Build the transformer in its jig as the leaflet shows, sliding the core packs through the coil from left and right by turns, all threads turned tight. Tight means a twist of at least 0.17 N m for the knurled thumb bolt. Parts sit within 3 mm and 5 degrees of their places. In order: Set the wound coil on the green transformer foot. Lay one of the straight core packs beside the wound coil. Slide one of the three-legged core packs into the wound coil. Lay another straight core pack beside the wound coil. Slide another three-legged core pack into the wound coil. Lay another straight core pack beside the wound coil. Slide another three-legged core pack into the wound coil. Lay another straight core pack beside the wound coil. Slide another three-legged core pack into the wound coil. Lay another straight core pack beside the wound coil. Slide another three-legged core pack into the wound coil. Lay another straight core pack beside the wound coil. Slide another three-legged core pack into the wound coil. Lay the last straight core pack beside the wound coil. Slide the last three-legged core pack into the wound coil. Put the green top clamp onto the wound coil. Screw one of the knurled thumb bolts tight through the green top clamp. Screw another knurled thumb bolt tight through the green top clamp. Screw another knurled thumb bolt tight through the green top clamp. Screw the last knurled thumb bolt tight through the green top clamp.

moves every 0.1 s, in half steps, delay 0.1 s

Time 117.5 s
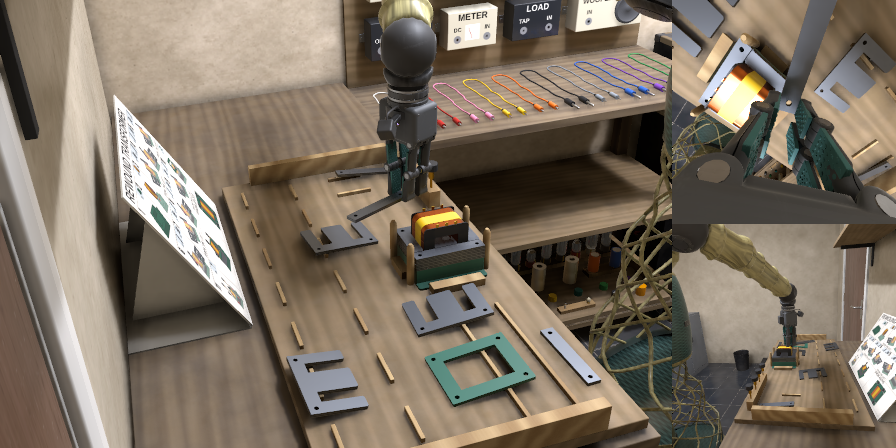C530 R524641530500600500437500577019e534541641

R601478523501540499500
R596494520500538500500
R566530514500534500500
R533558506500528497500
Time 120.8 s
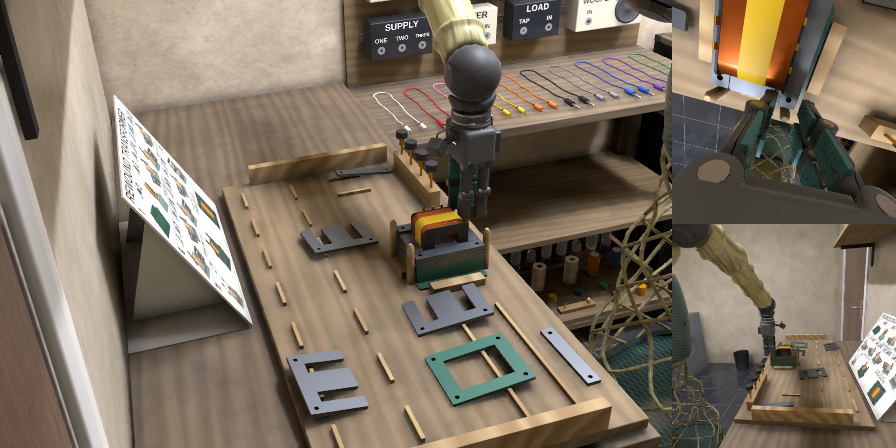C530 R548651534500600500472500596026e536535640

R495426470503524497500
R488456448505544494500
R483492430507556493500e496492425
R480514424505562494500e491504418
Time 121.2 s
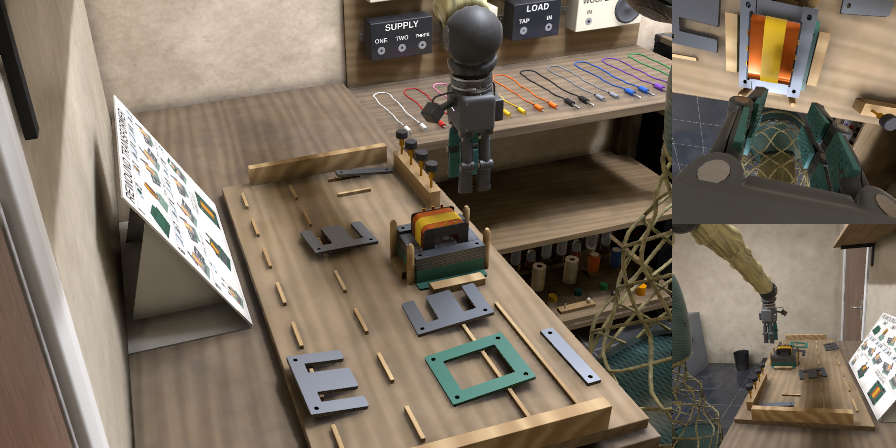C530 R546638528502600501489499599047e538529636

R480522424504564493500
R480522424501564493500
R483524421500564492500
R483522421500564492500
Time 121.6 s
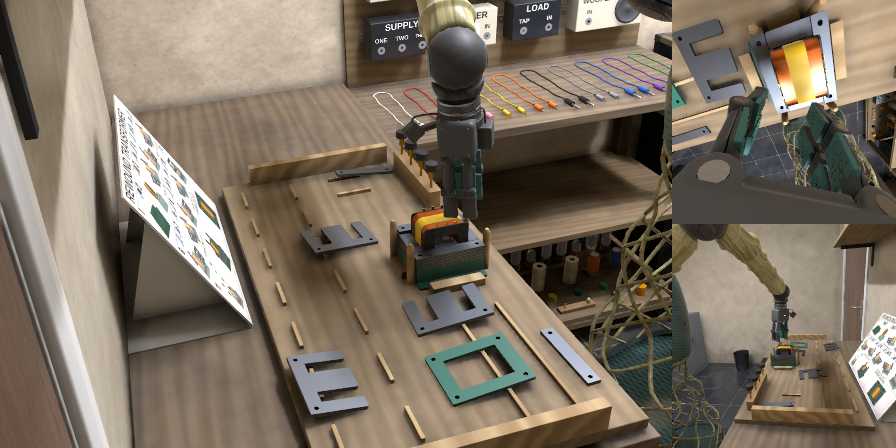C530 R541642510510599502541494591047e537532614

R481522423498564493500
R481522423495564493500
R480524424495564493500
R479526426495564493500
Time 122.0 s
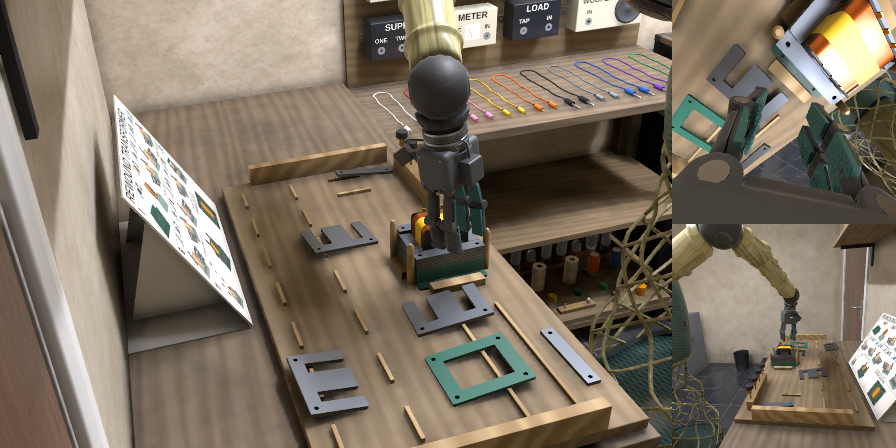C530 R538647493516599495578491561047e537535600

R483536433494558495500
R488546445493550496500
R492544468494530497500
R494534489
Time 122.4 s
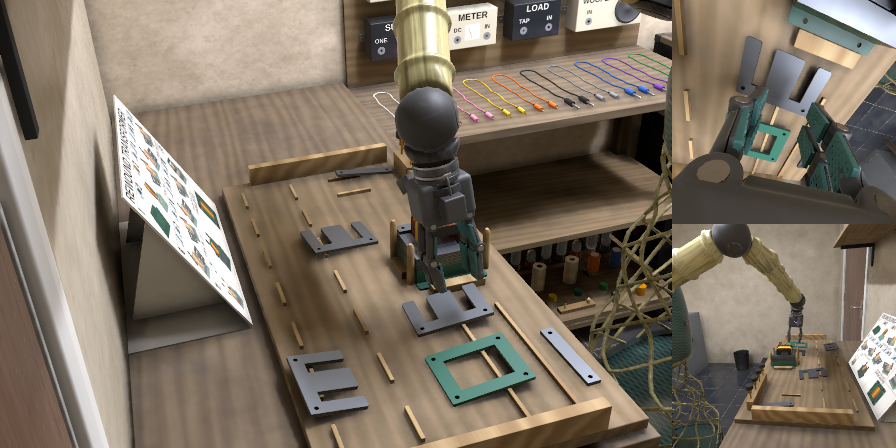C530 R534655479516598485596488526047e538540591

R499518499
hold
hold
R500500500
